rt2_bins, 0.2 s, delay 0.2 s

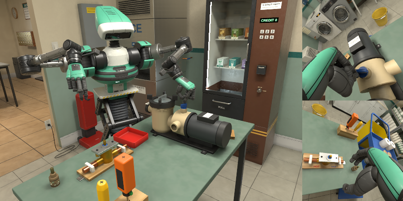R 473 -312 295, 0 -1 -100, 99 -15 0, 59, tips 15 10 124, 24 84 126, 6 84 125, -10 40 66, -22 39 60. L 581 165 190, -1 0 -100, -88 -48 1, 0, tips 21 -42 81, 20 -35 119, 6 -44 74, -10 -40 66, -22 -38 60. Base. Camera 1406 -462 573, -84 43 -33, 47 88 -4

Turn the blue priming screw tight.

0 128 128 128 128 128 128 97 128 128 128 128 128 128 128 128 128 128 128 128 128 128 128 118 124 128 128 128 128 255 128 128 128 128 126 128 128 128 128 128 128 128 128 128 128 128 128 128
